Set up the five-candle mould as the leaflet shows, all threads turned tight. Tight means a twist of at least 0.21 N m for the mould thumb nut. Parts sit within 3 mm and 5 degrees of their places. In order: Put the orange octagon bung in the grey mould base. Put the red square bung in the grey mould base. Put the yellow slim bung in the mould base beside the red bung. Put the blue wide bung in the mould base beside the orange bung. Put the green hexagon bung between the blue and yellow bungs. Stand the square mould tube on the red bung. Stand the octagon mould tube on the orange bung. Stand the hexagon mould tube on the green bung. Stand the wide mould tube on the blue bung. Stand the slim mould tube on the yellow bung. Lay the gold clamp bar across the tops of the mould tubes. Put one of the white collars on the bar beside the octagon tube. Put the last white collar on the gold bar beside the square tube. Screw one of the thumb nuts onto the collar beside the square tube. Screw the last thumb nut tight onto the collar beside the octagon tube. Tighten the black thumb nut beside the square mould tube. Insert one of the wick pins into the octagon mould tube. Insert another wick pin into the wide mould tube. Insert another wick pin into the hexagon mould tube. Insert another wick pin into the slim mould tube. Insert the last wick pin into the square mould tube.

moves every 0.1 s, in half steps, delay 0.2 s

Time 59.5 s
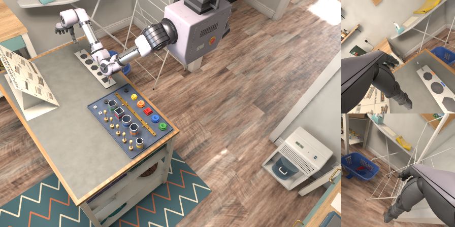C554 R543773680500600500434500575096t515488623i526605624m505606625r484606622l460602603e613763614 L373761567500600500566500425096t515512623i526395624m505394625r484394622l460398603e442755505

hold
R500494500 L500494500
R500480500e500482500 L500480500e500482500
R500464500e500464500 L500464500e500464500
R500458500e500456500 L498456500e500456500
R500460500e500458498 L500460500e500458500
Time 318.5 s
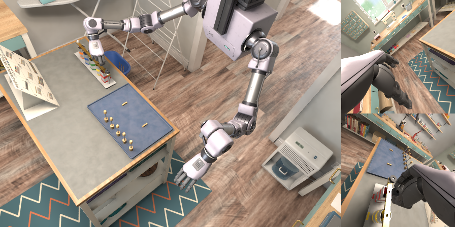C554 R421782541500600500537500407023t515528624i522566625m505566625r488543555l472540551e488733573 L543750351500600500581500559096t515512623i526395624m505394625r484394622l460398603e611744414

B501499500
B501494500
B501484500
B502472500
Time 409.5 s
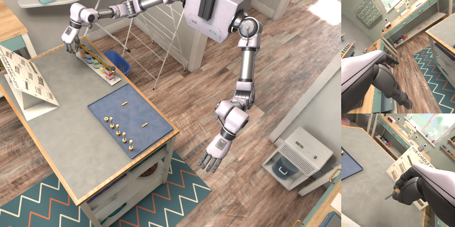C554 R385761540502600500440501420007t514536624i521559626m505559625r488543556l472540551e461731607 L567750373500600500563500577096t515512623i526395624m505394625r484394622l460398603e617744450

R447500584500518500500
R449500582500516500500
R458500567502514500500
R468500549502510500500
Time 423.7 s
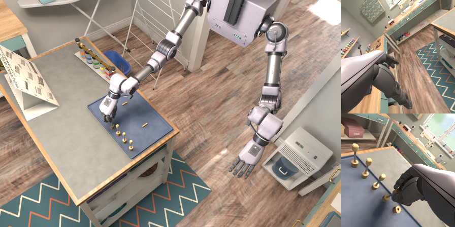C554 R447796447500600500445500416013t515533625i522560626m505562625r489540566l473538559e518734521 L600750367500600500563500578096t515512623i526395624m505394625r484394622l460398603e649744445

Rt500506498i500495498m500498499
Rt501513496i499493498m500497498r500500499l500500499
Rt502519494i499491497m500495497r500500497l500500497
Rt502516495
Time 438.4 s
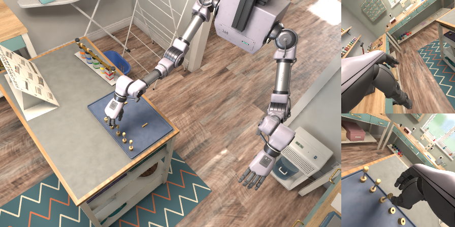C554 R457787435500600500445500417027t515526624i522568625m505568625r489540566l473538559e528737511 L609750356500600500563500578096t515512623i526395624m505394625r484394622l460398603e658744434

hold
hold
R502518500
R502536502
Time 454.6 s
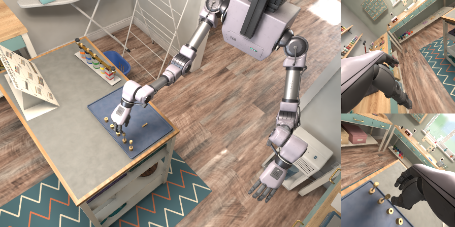C554 R467782424500600500445500417027t515526624i522568625m505568625r489540566l473538559e538738499 L617750344500600500563500578096t515512623i526395624m505394625r484394622l460398603e666744422

R502528498
R502526498
R500516498
R500510498
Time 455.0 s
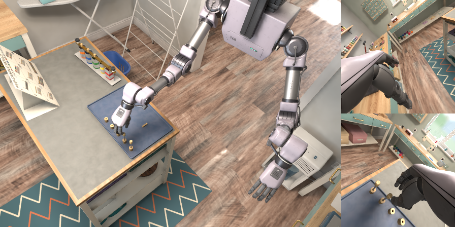C554 R467786423501600500445501417027t515526624i522568625m505568625r489540566l473538559e538738499 L617750344500600500563500578096t515512623i526395624m505394625r484394622l460398603e666744422

R500508500
hold
hold
hold
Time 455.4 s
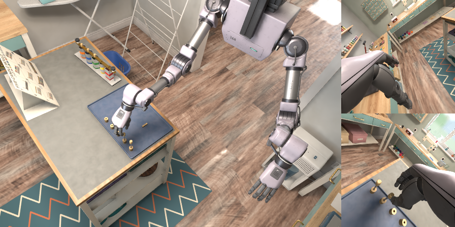C554 R467788423501600500445501417027t515526624i522568625m505568625r489540566l473538559e538738499 L617750344500600500563500578096t515512623i526395624m505394625r484394622l460398603e666744422

R500518500
R500536502500500502500
R500540502
R500534500
R500518500
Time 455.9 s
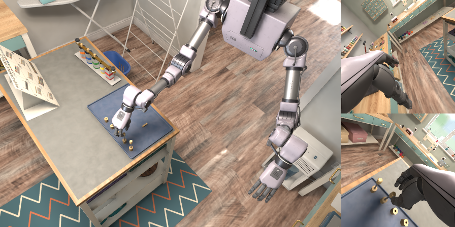C554 R467792423500600500445500417027t515526624i522568625m505568625r489540566l473538559e538738499 L617750344500600500563500578096t515512623i526395624m505394625r484394622l460398603e666744422

hold
R500500500
Rt500501500i500499500m500499500
Rt500505500i500496500m500496500
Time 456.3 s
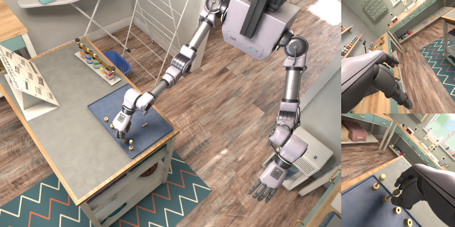C554 R467796423500600500445500417027t515526624i522568625m505568625r489540566l473538559e538737499 L617750344500600500563500578096t515512623i526395624m505394625r484394622l460398603e666744422

Rm500496500
Rt500504500i500496500m500495500
Rt500504500i500496500m500495500
Ri500496500m500495500
Rt500504500i500496500m500495500
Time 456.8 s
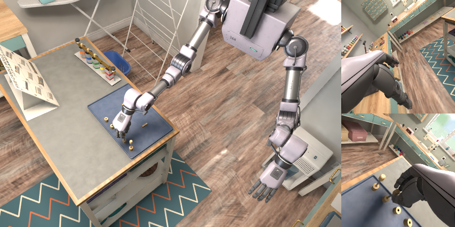C554 R467796423500600500445500417017t515531624i522563625m505563625r489540566l473538559e538737499 L617750344500600500563500578096t515512623i526395624m505394625r484394622l460398603e666744422

Rt500504500i500495500m500495500
Rt500499500i500495500m500501500
Rt500501500i500499500m500499500
Rt501509497i500498498m500496498r500500499l500500499
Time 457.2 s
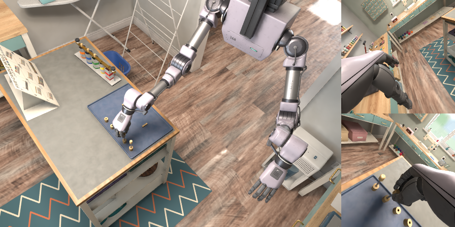C554 R467796423500600500445500417010t515533625i521559626m505558626r489540566l473538559e538737499 L617750344500600500563500578096t515512623i526395624m505394625r484394622l460398603e666744422

Rt502515495i500496498m500493497r500500497l500500497
Rt501512497m500495498
Rt501512496i500494498m500494497r500500497l500500498
Rr500500497l500500498
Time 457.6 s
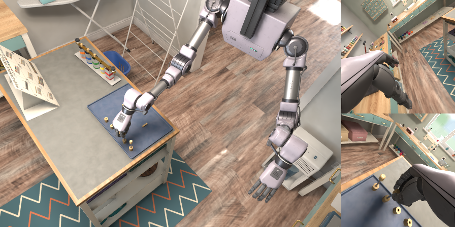C554 R467796423500600500445500417008t515535624i521559625m505558625r489540564l473538557e538737499 L617750344500600500563500578096t515512623i526395624m505394625r484394622l460398603e666744422

Rr500500497l500500498
Rt501511497r500500497l500500498
R500496500
R500480500r500501497l500501498
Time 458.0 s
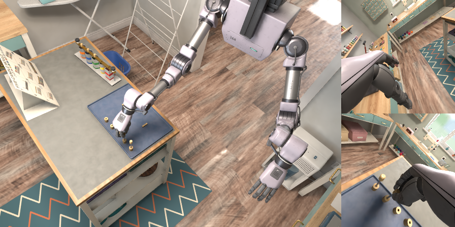C554 R467796423500600500445500417008t515535624i521558625m505558625r489540560l473538555e538737499 L617750344500600500563500578096t515512623i526395624m505394625r484394622l460398603e666744422

R500460500
R500444500
R500432500r500501499l500501498
R500414500
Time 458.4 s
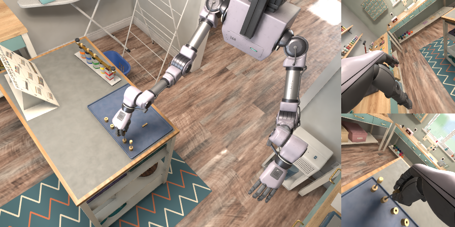C554 R467790423499600500445500417008t515535624i521558625m505558625r488541557l473539553e538738499 L617750344500600500563500578096t515512623i526395624m505394625r484394622l460398603e666744422

R498402502t501513495m500493497r500501499l500501499
R491398518t501514495i499493498r500501499
R481414543500502498500t501516495m500492497l500501500
R470448571i499492497
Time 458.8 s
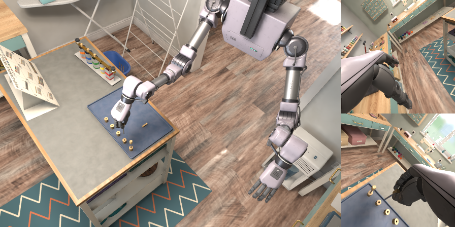C554 R467771424499600500445500417008t515535624i521558625m505558625r488542556l472540551e538737498 L617750344500600500563500578096t515512623i526395624m505394625r484394622l460398603e666744422

R461480591500502498500
R457496601500504500500t501516494m500491496
R457500599500504500500t501513496i499493498m500493497
R457500599500504498500t501511496i500495498m500494497
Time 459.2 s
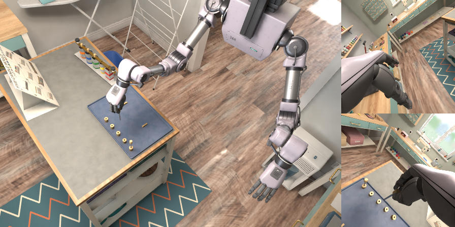C554 R460761440500600500443500418007t515535624i521558625m505558625r488543556l472540551e532740506 L617750344500600500563500578096t515512623i526395624m505394625r484394622l460398603e666744422

R457500599500504498500
R457502601
R457502603500504500500
R457500599
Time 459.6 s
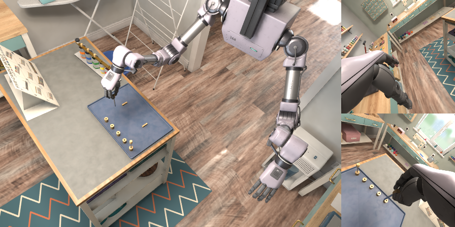C554 R451761462500600499441500419008t515535624i521558625m505558625r488543556l472540551e524745524 L617750344500600500563500578096t515512623i526395624m505394625r484394622l460398603e666744422

R457500601500504498500
R457500599500504498500
R457500599500504500500
R457500601500504500500
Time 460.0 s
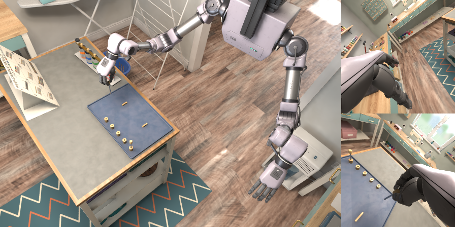C554 R441761484501600499439500421008t515535624i521558625m505558625r488543556l472540551e516744547 L617750344500600500563500578096t515512623i526395624m505394625r484394622l460398603e666744422

R459500599498504500500
R457500601498504500500
R457500599500504500500
R457500599500504498500
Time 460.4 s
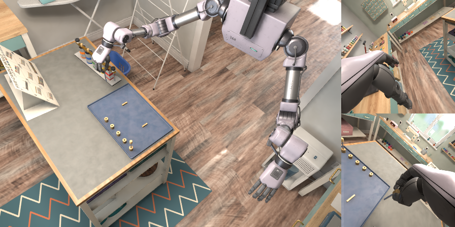C554 R432761506501600499436499423008t515535624i521558625m505558625r488543556l472540551e511735570 L617750344500600500563500578096t515512623i526395624m505394625r484394622l460398603e666744422

R459500599500504500500m500493497
R459500599500504500500t501513496i500494498
R461500595t501514495i499493498m500492496
R465498579500502500500t501515495
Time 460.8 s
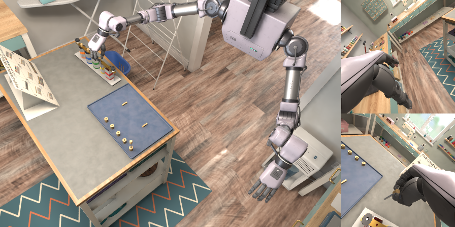C554 R423761528501600499434500425008t515535624i521558625m505558625r488543556l472540551e508722587 L617750344500600500563500578096t515512623i526395624m505394625r484394622l460398603e666744422

R476500559500504500500t501516495i499492498m500491496
R487500532
hold
hold
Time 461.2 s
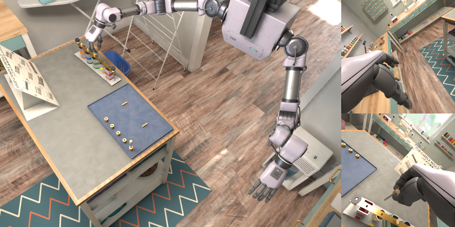C554 R416761544501600498432500426007t515535624i521558625m505558625r488543556l472540551e507714592 L617750344500600500563500578096t515512623i526395624m505394625r484394622l460398603e666744422

hold
B499499500
B492495500
B482490500
B475487500
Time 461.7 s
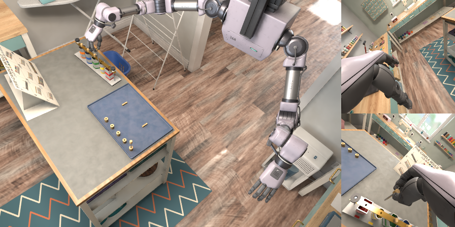C554 R416761544501600498432500426007t515535624i521558625m505558625r488543556l472540551e507713593 L617750344500600500563500578096t515512623i526395624m505394625r484394622l460398603e666744422

B479489500
hold
hold
hold
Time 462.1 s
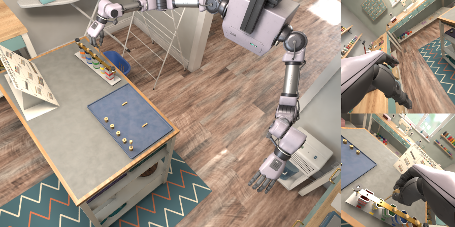C554 R418761555501600498432500426007t515535624i521558625m505558625r488543556l472540551e509713602 L619750354500600500563500578096t515512623i526395624m505394625r484394622l460398603e668744431

hold
hold
hold
R500520500498500500500
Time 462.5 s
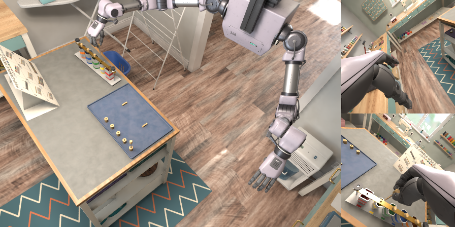C554 R418761554501600498432500426007t515535624i521558625m505558625r488543556l472540551e509713603 L619750354500600500563500578096t515512623i526395624m505394625r484394622l460398603e668744432

R502540500
R502542500498500500500
R500528500498500500500
R500516500
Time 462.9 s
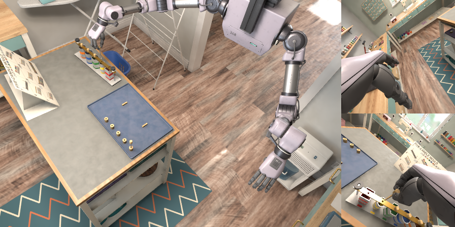C554 R418767554502600497432499426007t515535624i521558625m505558625r488543556l472540551e509715602 L619750354500600500563500578096t515512623i526395624m505394625r484394622l460398603e668744432

R500508500
R500504500
hold
hold
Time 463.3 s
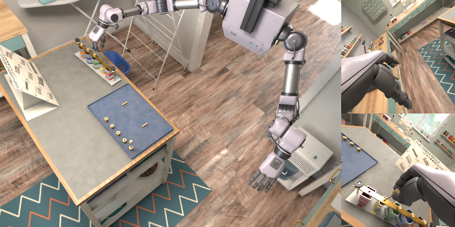C554 R418770554502600496433498426007t515535624i521558625m505558625r488543556l472540551e510718600 L619750354500600500563500578096t515512623i526395624m505394625r484394622l460398603e668744432

hold
R500504500498500502500
R500508500
R500510502
R500508500
R500508500
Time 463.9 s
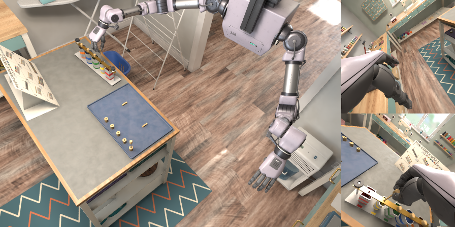C554 R418771554501600496433497426007t515535624i521558625m505558625r488543556l472540551e510718601 L619750354500600500563500578096t515512623i526395624m505394625r484394622l460398603e668744432

R500510500
hold
hold
hold
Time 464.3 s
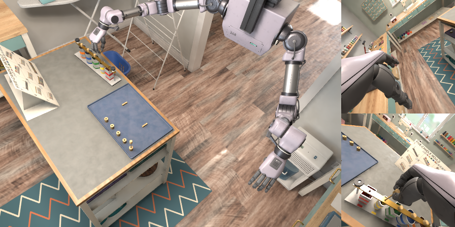C554 R418773554501600496432497426007t515535624i521558625m505558625r488543556l472540551e510719600 L619750354500600500563500578096t515512623i526395624m505394625r484394622l460398603e668744432

hold
R500520500
R500540500
R500548498
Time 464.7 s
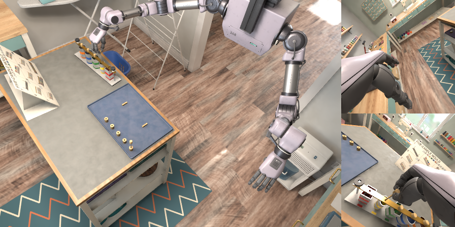C554 R418774554501600496433497426007t515535624i521558625m505558625r488543556l472540551e510719600 L619750354500600500563500578096t515512623i526395624m505394625r484394622l460398603e668744432

R498544500
R500546500
R500544500
R500534500
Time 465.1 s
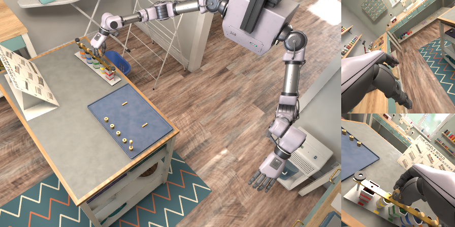C554 R418784554501600495433497426007t515535624i521558625m505558625r488543556l472540551e511725595 L619750354500600500563500578096t515512623i526395624m505394625r484394622l460398603e668744432

R500524500
R500520500
R500518500
hold
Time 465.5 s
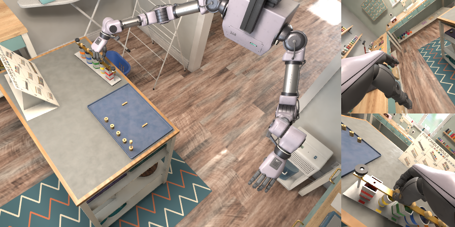C554 R418791554501600496433497426007t515535624i521558625m505558625r488543556l472540551e511728591 L619750354500600500563500578096t515512623i526395624m505394625r484394622l460398603e668744432

R500502500
hold
Rt502514495m500493497
Rt502511497i500494498m500494498
Rt500504499i500498499m500498499
R500500500t499500500i500501500m500500499
Rt500499500m500501500
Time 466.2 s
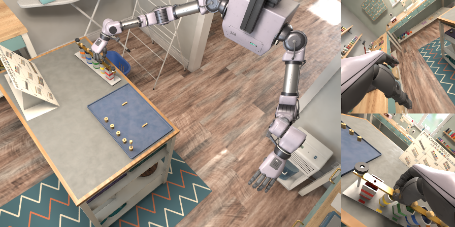C554 R418792554501600496433497426008t515535624i521558625m505558625r488543556l472540551e511729589 L619750354500600500563500578096t515512623i526395624m505394625r484394622l460398603e668744432

Ri500501500m500501500
Rt500499500i500501500m500501500
Rt500498500i500503500m500503500
Rt500493500i501506500m500507500r500499503l500499502
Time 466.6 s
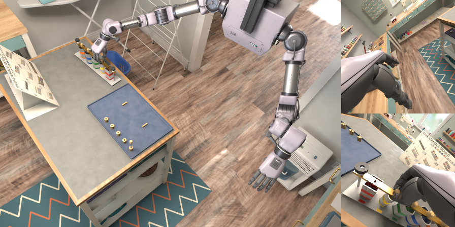C554 R418792554501600496433497426012t515533625i522560625m505559625r488543556l472540551e511729589 L619750354500600500563500578096t515512623i526395624m505394625r484394622l460398603e668744432

Rt500494500i501506500r500499505l500499504
Rr500499505l500499504
Rt500499500r500499506l500499505
R500486500r500499505
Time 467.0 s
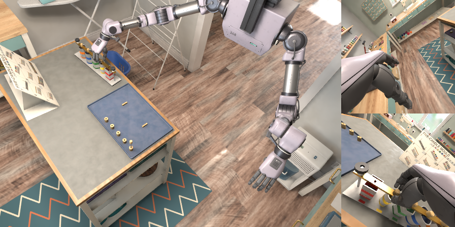C554 R418792554501600496432497426024t515527625i522566625m505566625r488542559l472539554e511729589 L619750354500600500563500578096t515512623i526395624m505394625r484394622l460398603e668744432

R500462500r500499504l500499503
R507450484l500499502
R521456455500498500500
R534472427500496500500t501499500i500501500m500501500
